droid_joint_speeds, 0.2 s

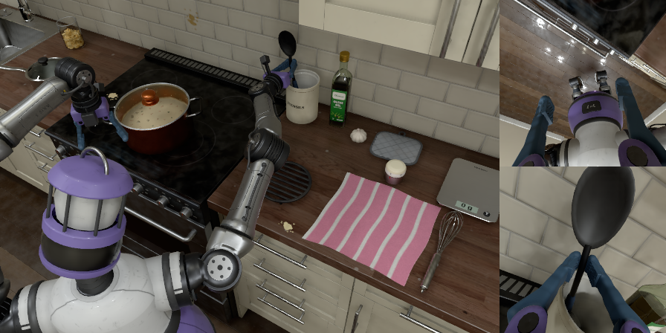R joints -66 145 29 44 -150 37 -79, 773 -639 206, 73 -68 0, -67 -72 20, 8. L joints 148 -6 -124 57 -24 99 -131, 445 -21 297, 0 0 -100, 0 -100 0, 100. Torso joints 146. Camera -495 -273 1056, 69 -10 -72, -22 -97 -7

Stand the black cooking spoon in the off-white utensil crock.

[-0.02, -0.01, -0.01, 0.03, -0.05, 0.02, 0.07, 1.00, 0.00, 0.00, 0.00, 0.01, 0.00, 0.00, 0.00, 0.00, 0.000]
